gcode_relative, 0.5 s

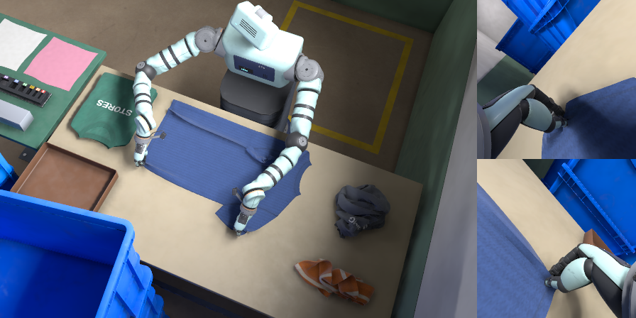R 647 -300 814, 0 1 -100, 100 0 0, 0, tips 13 29 105, 17 41 105, 5 42 106. L 766 192 814, 0 0 -100, -100 1 0, 0, tips 12 -30 105, 18 -41 105, 4 -40 105. Base. Camera 1421 357 2671, -45 -14 -88, -37 93 5

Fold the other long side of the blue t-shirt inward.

T1 G91 G1 X-9.8 Y0.3 Z22.7 A-0.4 B-0.1 C0.0 S0.0
T1 M100 (middle) 0.4 -1.1 -1.2
T2 G91 G1 X-21.7 Y1.1 Z55.9
